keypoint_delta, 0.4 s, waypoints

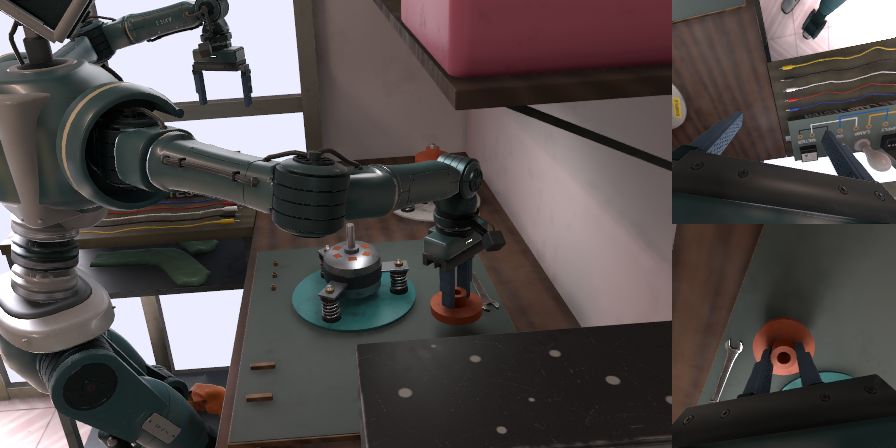R 160 573 889, 1 100 -1, -72 0 -69, 30. L -283 373 1462, 0 100 0, -93 0 36, 110. Base. Camera 1455, -3 44 90, 100 6 0

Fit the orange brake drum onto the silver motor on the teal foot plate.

R400396569477500481519500521 L500500500 B500500500
